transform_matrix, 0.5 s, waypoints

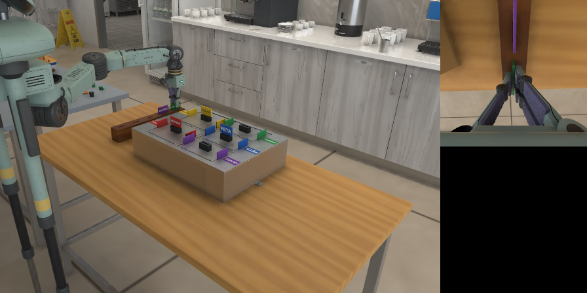R 883 108 87, 0 1 -100, 2 100 1, 4. Base. Camera -286 -1261 750, 66 61 -44, 68 -73 2
matrix: -1.000 0.018 0.004 0.883 0.018 1.000 0.008 0.108 -0.004 0.008 -1.000 0.087; gripper: 0.004
base: 0.000 0.000 0.000

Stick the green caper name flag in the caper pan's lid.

matrix: -1.000 0.017 0.004 0.883 0.017 1.000 0.007 0.108 -0.004 0.007 -1.000 0.193; gripper: 0.000
